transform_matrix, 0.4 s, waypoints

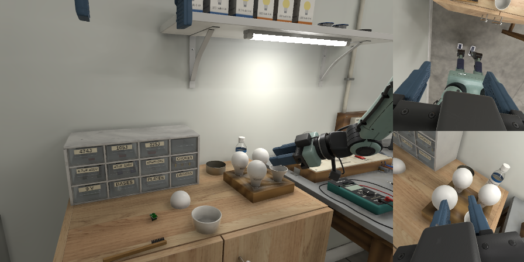R 575 -265 137, 81 41 -42, 58 -71 41, 34. L 323 166 442, 0 0 -100, 0 -100 0, 94. Camera 46 206 380, 90 -36 -25, -36 -93 1
right matrix: 0.133 0.578 0.805 0.575 0.571 -0.709 0.414 -0.265 0.810 0.405 -0.424 0.137; gripper: 0.034
left matrix: 1.000 0.000 0.002 0.323 0.000 -1.000 0.000 0.166 0.002 0.000 -1.000 0.442; gripper: 0.094

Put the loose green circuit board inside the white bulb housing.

right matrix: 0.541 0.464 0.701 0.560 0.459 -0.862 0.216 -0.087 0.705 0.205 -0.679 0.124; gripper: 0.035
left matrix: 1.000 0.000 0.003 0.323 0.000 -1.000 0.000 0.167 0.003 0.000 -1.000 0.442
